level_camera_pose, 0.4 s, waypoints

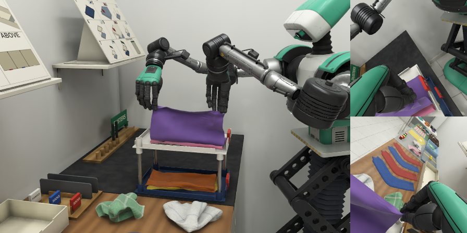R -72 256 1135, -2 100 -7, -23 -7 -97, 0, tips 14 44 125, 23 52 126, 4 50 125, -13 47 122, -28 49 109. L 151 256 1086, -1 100 -8, -20 -8 -98, 0, tips 12 -47 124, 21 -50 125, 3 -49 126, -13 -47 122, -27 -49 109. Base. Camera 556, 0 25 97, 100 0 0
R482564534498600493477493403000t500500500i500500500m500500500r500500500l500500500 L538564521499600492480492402000t500500500i500500500m500500500r500500500l500500500 B500500500

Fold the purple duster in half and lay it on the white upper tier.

R481563531498600494477494403000t503516494i498488496m501496498 L537564519499600493480493402000t504484494i499510496m501506497
